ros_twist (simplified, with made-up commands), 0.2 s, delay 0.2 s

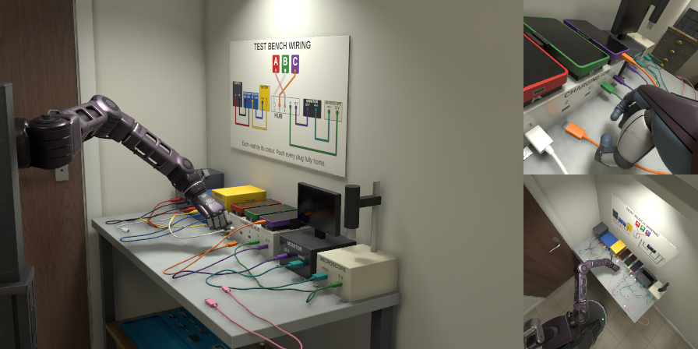R 348 -579 55, 15 -26 -95, -86 -51 0, 12, tips 14 22 90, 14 57 91, 6 37 62, -9 34 55, -18 32 50. Base. Camera -1244 -286 523, 95 -24 -19, -25 -97 0

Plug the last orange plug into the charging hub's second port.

twist: {linear: {x: 0.005, y: -0.007, z: -0.013}, angular: {x: -0.02, y: -0.01, z: 0.02}}
gripper: {position: 0.012}
thumb: {thumb_x: 0.000, thumb_y: 0.000, thumb_z: 0.000}
index: {index_x: 0.000, index_y: 0.000, index_z: 0.000}
middle: {middle_x: 0.000, middle_y: 0.000, middle_z: 0.000}
ring: {ring_x: 0.000, ring_y: 0.000, ring_z: 0.000}
little: {little_x: 0.000, little_y: 0.000, little_z: 0.000}
cmd_vel: {linear: {x: 0.000, y: 0.000}, angular: {z: 0.00}}
